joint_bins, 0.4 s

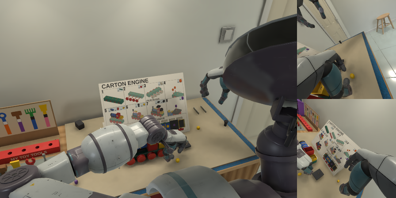R joints 106 69 -67 123 76 -68 33, 653 -238 254, -3 6 -100, 91 41 -1, 60, tips 21 18 153, 34 98 155, 9 98 155. L joints 91 43 -81 121 60 -51 12, 574 -37 31, 2 -7 -100, -39 92 -7, 15, tips 24 -33 133, 26 -83 135, 8 -55 93. Torso joints 419. Base. Camera -66 326 822, 78 -28 -56, -33 -94 2

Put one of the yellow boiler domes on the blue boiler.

128 128 128 128 128 128 128 129 128 128 128 128 128 128 128 128 128 121 127 126 130 116 128 133 31 128 128 128 128 128 128 128 128 128 128 128 128 128
